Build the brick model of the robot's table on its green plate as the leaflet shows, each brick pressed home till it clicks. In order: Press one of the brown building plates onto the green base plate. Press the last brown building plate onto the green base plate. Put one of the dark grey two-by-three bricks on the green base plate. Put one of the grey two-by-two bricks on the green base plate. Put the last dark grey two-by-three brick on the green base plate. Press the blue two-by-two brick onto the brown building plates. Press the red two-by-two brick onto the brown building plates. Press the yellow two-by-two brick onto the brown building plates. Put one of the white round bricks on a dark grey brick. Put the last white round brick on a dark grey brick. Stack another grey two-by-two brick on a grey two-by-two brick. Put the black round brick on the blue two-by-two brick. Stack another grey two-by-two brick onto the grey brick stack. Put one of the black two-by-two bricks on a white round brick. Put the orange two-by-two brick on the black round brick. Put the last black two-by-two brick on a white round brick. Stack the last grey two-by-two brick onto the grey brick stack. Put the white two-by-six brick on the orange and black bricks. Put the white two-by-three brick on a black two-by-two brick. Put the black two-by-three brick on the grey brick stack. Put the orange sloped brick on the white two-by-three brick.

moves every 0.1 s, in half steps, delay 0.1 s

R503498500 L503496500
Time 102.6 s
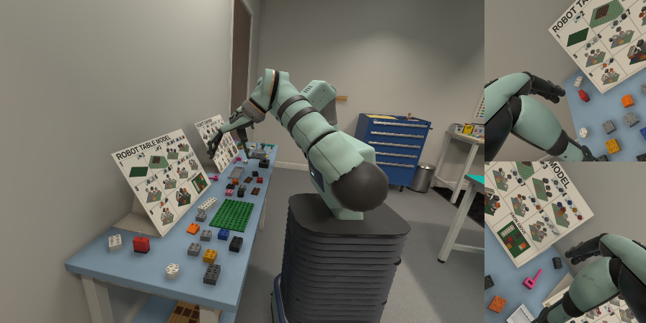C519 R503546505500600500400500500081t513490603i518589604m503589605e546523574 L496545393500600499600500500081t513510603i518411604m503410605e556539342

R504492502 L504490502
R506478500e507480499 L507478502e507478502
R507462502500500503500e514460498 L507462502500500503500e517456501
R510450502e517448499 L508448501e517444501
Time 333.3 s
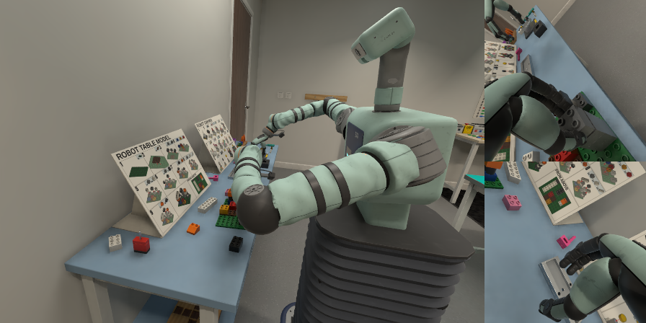C519 R524586523499600500402499479046t513510604i518568605m503569605e616521545 L515597438499600499486499401026t512481604i516443605m503442605e513554342

L503504495
L503510497
R502496496 L502514499
L500516497
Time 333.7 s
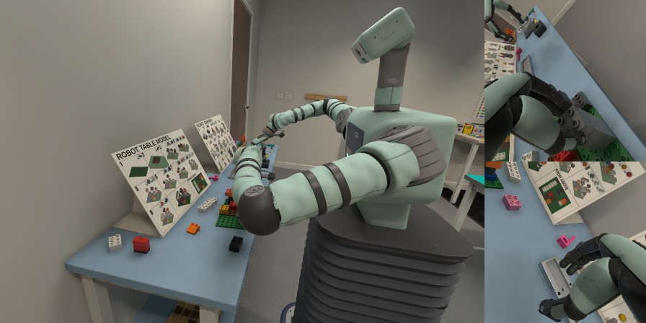C519 R524586523499600500402499479046t513510604i518568605m503569605e616521545 L515598438499600500486499401026t511481604i516443605m503442605e513554342

hold
hold
L500506497
L500498497
L502496499
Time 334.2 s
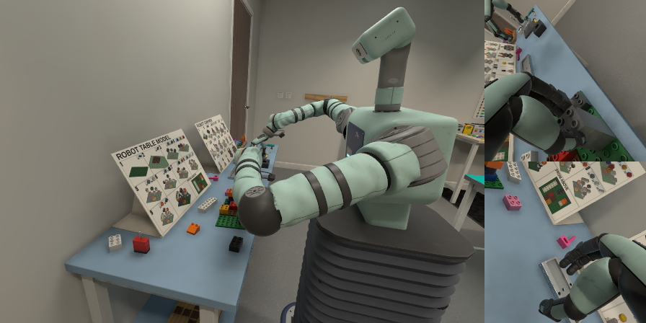C519 R524586523499600500402499479046t513510604i518568605m503569605e615521545 L515599438499600500486499401026t511481604i516443605m503442605e513555342

hold
hold
Lt502475492i501516495m501509497
Lt500489498i501507499m500504499
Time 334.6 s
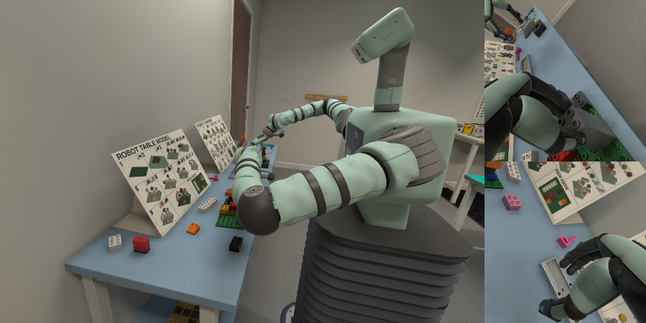C519 R524586523499600500402499479046t513510604i518568605m503569605e616521545 L515598438499600499486499401026t511481604i516443605m503442605e513554342

Lt500501500i499500500m500499500
Lt500501500i499499500
Lt500501500i499498500m500498500
Lt500501500i500498500m500498500
Lt500504500i500496500m500496500
Lt501509499i501490500m500491500
Lt501507500i501492500
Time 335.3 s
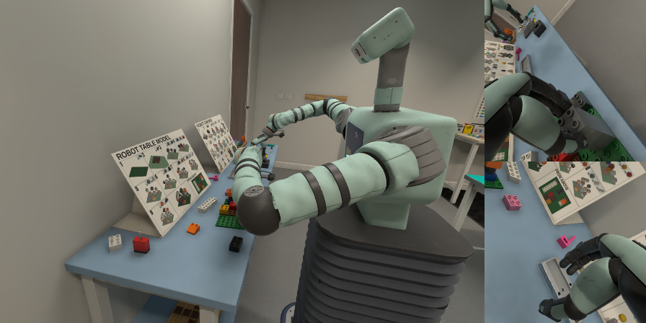C519 R524586523500600500402499479046t513510604i518568605m503569605e616521545 L515598438499600499486499401033t511485605i516439605m503439605e513555342

Lt501504500i501495500
Lt501500500
hold
Lt500499500
hold
L502496496
L502484496
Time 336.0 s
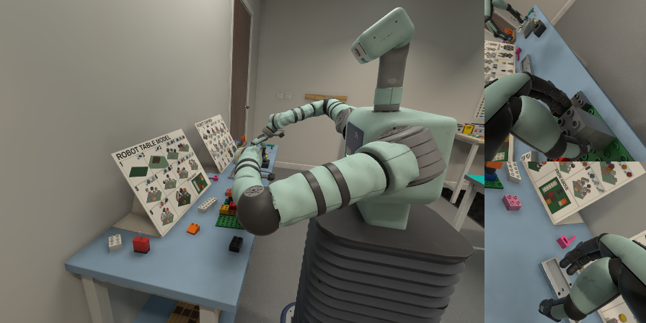C519 R524586523500600500402499479046t513510604i518568605m503569605e616521545 L515598438499600499486499401046t513490604i517432605m503431605e513555342

L502470499
L491470502500494500500
L479478502500484500500
L470488505500474500500
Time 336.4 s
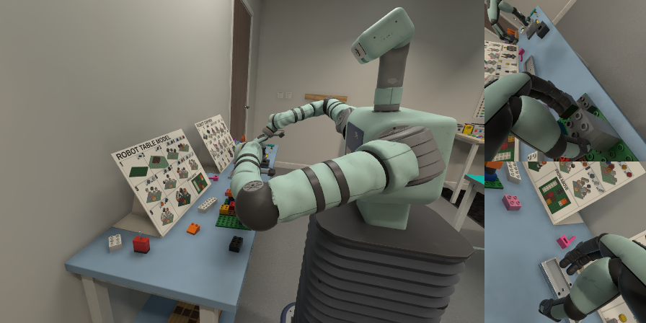C519 R524586523499600500402499479046t513510604i518568605m503569605e616521545 L514594438499600499488499401046t513490604i517432605m503431605e512552342

L464496507500468500500
L460502508502466499500
L461506509502466499500
L462506508501464502500
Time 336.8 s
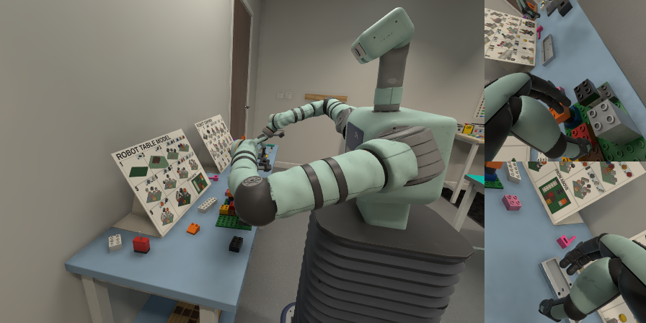C519 R524586523500600500402499479046t513510604i518568605m503569605e616521545 L506593440500600499511499401046t513490604i517432605m503431605e512550344

L462506508500464503500
L461508507500466500500
L464508507501466502500
L464508507501464502500
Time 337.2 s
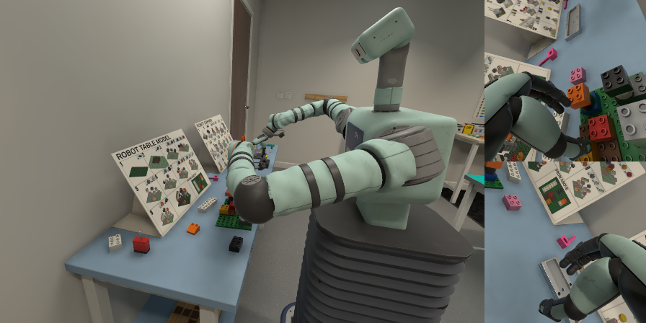C519 R524586523500600500402499479046t513510604i518568605m503569605e616521545 L497596442500600499537499407046t513490604i517432605m503431605e511551347

L461508507501464502500
L462506508501466502500
L462506508498466501500
L462508508498466501500
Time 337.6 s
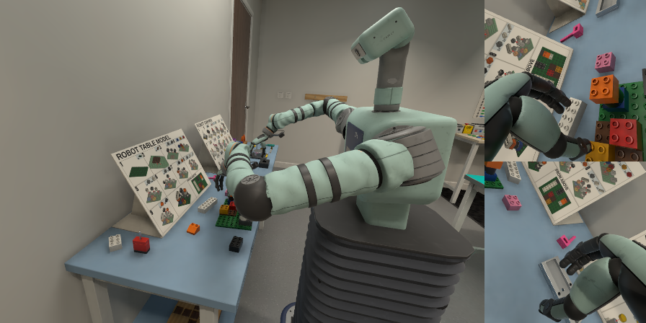C519 R524586523500600500402499479046t513510604i518568605m503569605e616521545 L488598444500600500560500420046t513490604i517432605m503431605e512553352

L462508508501464502500
L462508508501464502500
L464508507501466502500
L468508506500470503500
